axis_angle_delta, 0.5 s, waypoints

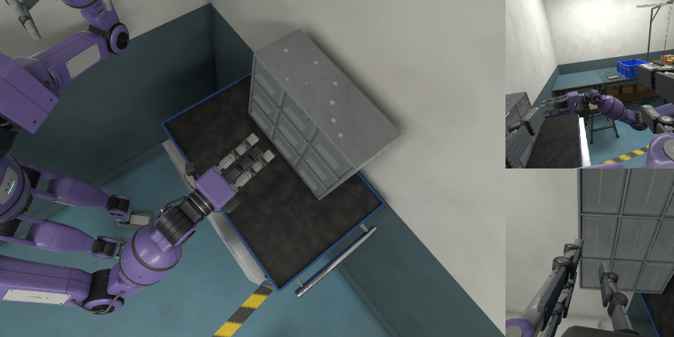R 690 161 58, 59 81 2, -13 11 -99, 32. L 305 280 271, 61 -79 -7, -78 -61 11, 128. Camera 685 -116 682, 0 35 -94, 99 15 6

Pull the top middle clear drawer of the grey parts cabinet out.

right position: 5.6 8.7 -1.4; rotation: -0.52 -0.51 -0.69 13.6
left position: 0.0 0.0 0.0; rotation: -0.64 -0.37 -0.67 0.1
